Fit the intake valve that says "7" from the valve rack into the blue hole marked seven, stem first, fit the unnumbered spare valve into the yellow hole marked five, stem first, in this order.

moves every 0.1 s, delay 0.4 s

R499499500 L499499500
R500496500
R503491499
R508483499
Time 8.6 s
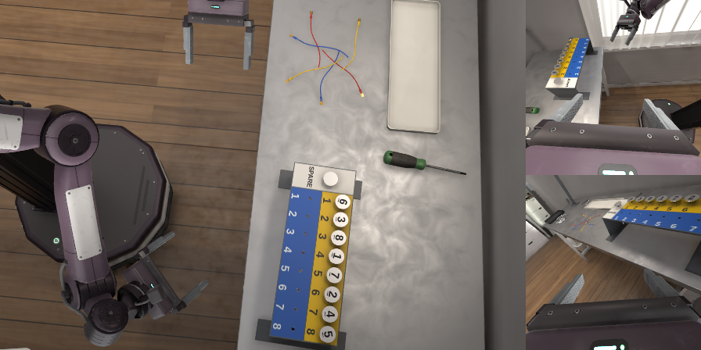C574 R460783288558556559555527421110e415712329 L476750381494565424403513518110e427668479

R512475499499499499500e509489500
R517467499e512484499
R522461498498499499500e512482501
R524458498498499499500e512482501
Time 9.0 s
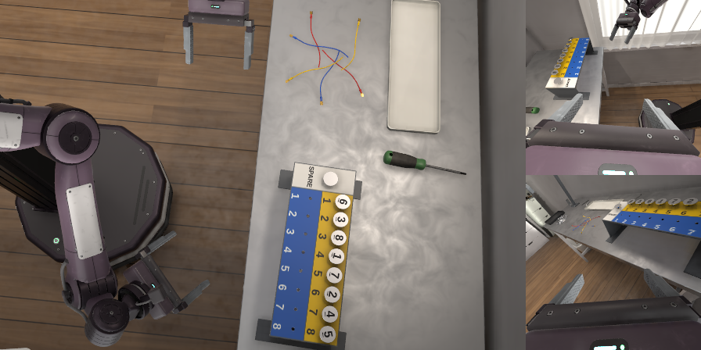C574 R461780288558556559555527421110e416711330 L476750381494565424402513518110e427668479

R525458497498499499500e511483500
R526458497498498498500e508486500
R527458497497498498488e505489500
R527460497497498498500e504492498
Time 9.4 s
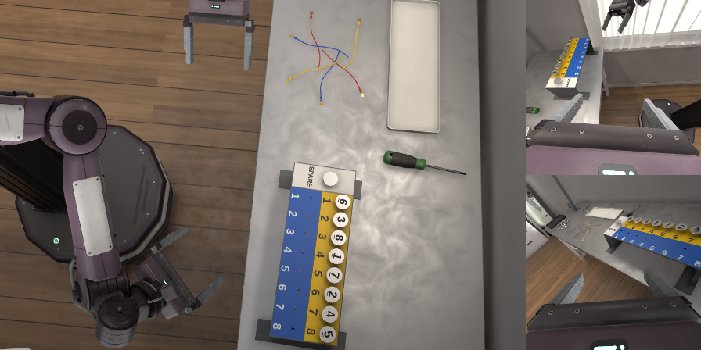C574 R470765288558557559556524421110e421704331 L476750381494565424402513518110e427667479

R529461497497498498472e504494495
R531462497496498498500e504496492
R532463497496498497460
R533464496496498497467
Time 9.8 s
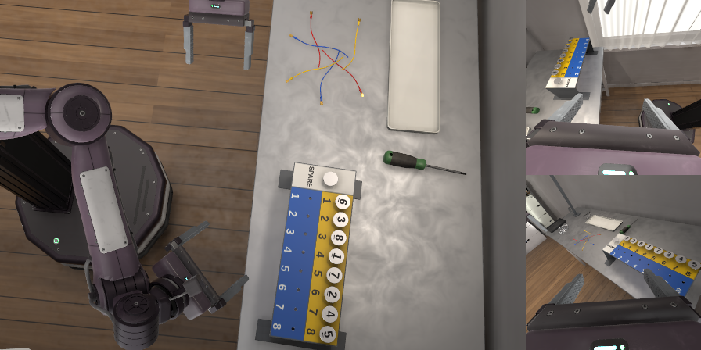C574 R481749286557558558558520421110e425696331 L476750381494565424402513518110e427667479

R534465496496497497466
R536468496496497497500
R539471496495498497492
R540475496495498497500
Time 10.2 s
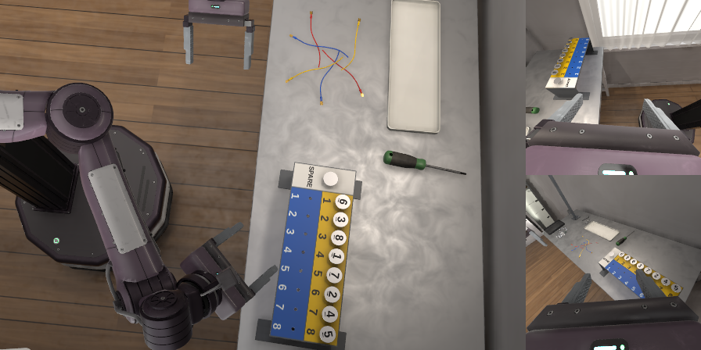C574 R497730285557560556562513423074e427693329 L476750381494565424402513518110e427668479

R542478496496498497500
R540483496497499497500e499488452
R534489496498499498500
R525494496
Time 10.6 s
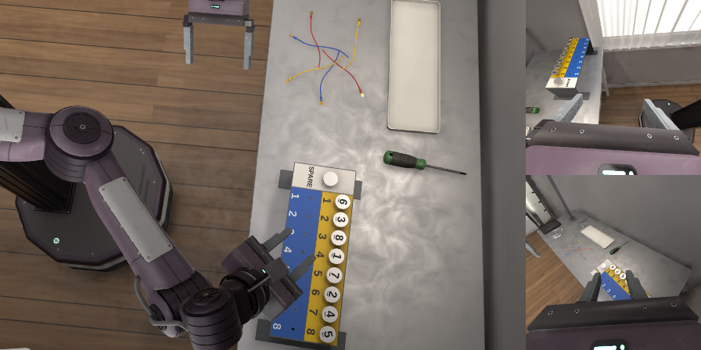C574 R515716283556562554566505425045e428693318 L476750381494565424402513518110e427667479

R516497497 L498499500
R507499499
hold
hold
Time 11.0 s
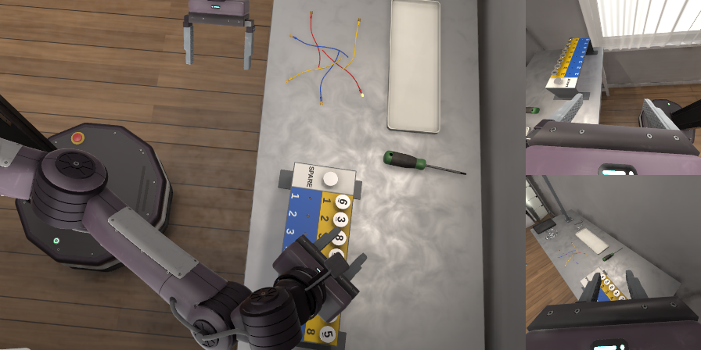C574 R533710282556563553568501427045e428687300 L476750381494565424402513518110e427668479

R497498501
hold
hold
R495498502
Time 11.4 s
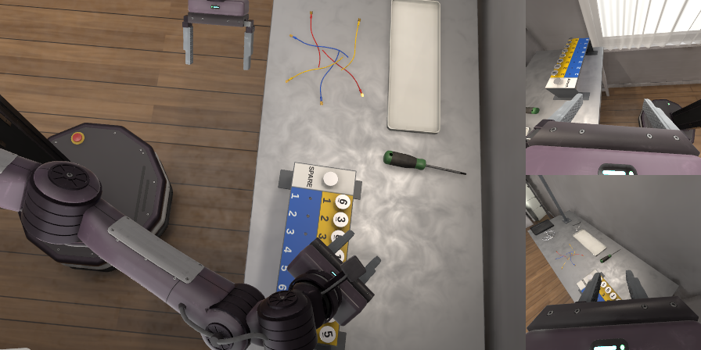C574 R536710281556563553568501427045e428682294 L476750381494565424403513518110e427668479

R494497502
hold
hold
hold
hold
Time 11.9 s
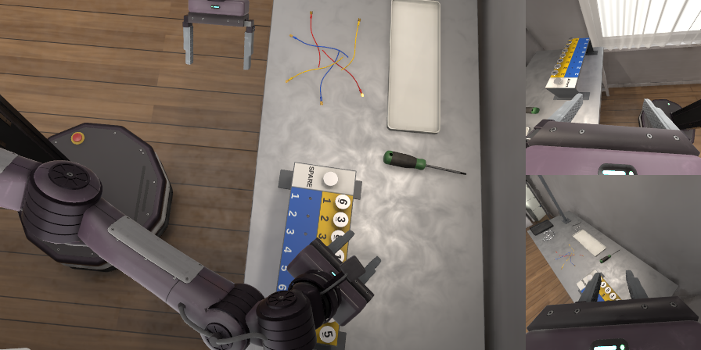C574 R536710281557563553568500427045e428683294 L476750381494565424402513518110e427668479

R497499501 L499500500
R497502501e500501497 L499503500e503504497
R497506501e500505498 L498507500e503509496
R497510502e499509497 L498510500e502513497
R497514501e499513495 L499514500e502516497
